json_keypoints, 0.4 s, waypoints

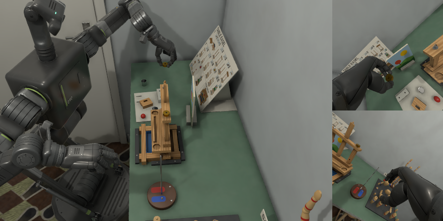R 370 -312 312, 39 18 -91, 82 38 42, 46, tips 15 16 124, 24 77 125, 6 77 125, -10 40 66, -21 39 59. L 384 284 283, -3 -1 -100, -97 -23 3, 17, tips 15 -29 124, 24 -60 125, 5 -61 124, -10 -43 56, -22 -42 51. Base. Camera 680 -717 1021, -20 68 -71, 96 28 0
{"right": {"points": [323.8, -332.6, 420.4, 342.9, -324.3, 297.7, 397.2, -298.8, 325.7], "thumb": [14.6, 16.2, 124.4], "index": [23.8, 77.2, 125.3], "middle": [6.5, 77.4, 125.3], "ring": [-9.6, 40.5, 66.1], "little": [-21.4, 39.3, 59.4]}, "left": {"points": [387.2, 285.4, 403.3, 365.9, 280.0, 283.9, 401.8, 288.4, 282.8], "thumb": [14.8, -28.6, 124.4], "index": [23.9, -60.3, 125.2], "middle": [5.5, -60.9, 123.9], "ring": [-10.2, -42.9, 55.6], "little": [-22.1, -41.6, 50.6]}, "base": [0.0, 0.0, 0.000]}

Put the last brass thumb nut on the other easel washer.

{"right": {"points": [325.0, -334.3, 419.5, 344.2, -325.9, 296.8, 398.2, -300.6, 324.6], "index": [23.8, 77.4, 125.3], "middle": [6.4, 77.4, 125.3], "little": [-21.2, 39.4, 59.4]}, "left": {"points": [399.7, 240.6, 427.6, 386.7, 234.5, 308.0, 405.1, 245.9, 307.3], "thumb": [15.3, -39.5, 122.3], "index": [23.2, -56.5, 124.1], "middle": [5.4, -54.6, 121.1], "ring": [-10.4, -43.1, 55.4], "little": [-21.8, -41.5, 50.5]}}
